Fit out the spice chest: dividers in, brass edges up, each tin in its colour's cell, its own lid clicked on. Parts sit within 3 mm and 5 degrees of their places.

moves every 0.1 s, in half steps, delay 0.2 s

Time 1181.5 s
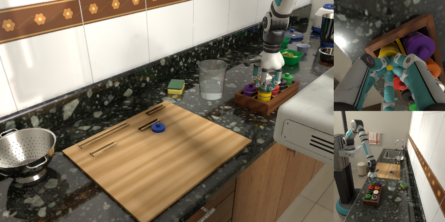C530 R592629512500600501558500582009t500487646i513496646m508511646r492510646l488496646e597483453

R501522497t500515491i480507486m487482486r513483486l520507486
R501526497
R501528497m487482486
R501528497
R501526497
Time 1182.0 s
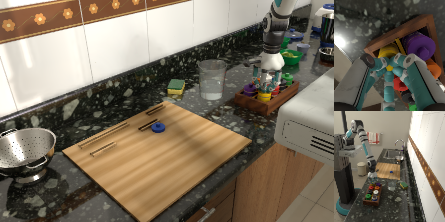C530 R592629512500600501558499582009t500488646i512496645m507510646r492510646l489496645e597484453

R501514497
R501500497
R501496497
R502494499
Rt500514492i482506488m488484487r512484488l518506488
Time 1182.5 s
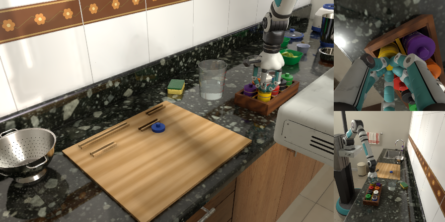C530 R592629512500600500558500582009t500487646i512496645m508510646r492510646l489496645e597484453

R501494497t500511494i486505491m491487490r509488491l514505491
hold
hold
R501500497t500510495i487504493m491488492r508489492l512504493
R502504499t500507496i490503495m493491494r506492494l509503495
Rt500506497i492503496m495493496r505493496l507503496
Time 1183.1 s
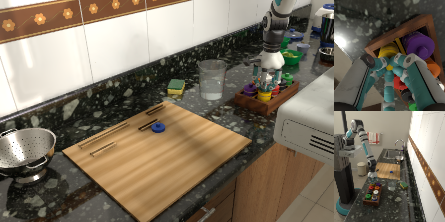C530 R592628512500600500558500582010t500487646i513496646m508511646r492510646l488496646e597483453

R499502498t500505497i493503496m495494496r505494496l506502496
Ri494502497r504495497l506502497
Rt500505498m496494497
Rl505502497
Rt500504498i495502497m497495497r504496497
Rt500503498i497502498m498496498r503497498l504501498
R501504497t500501499i499501499m499499499r501499499l501500499
Rt500499500i500499500m500501500r499500500l500500501
Ri501500500l499500500
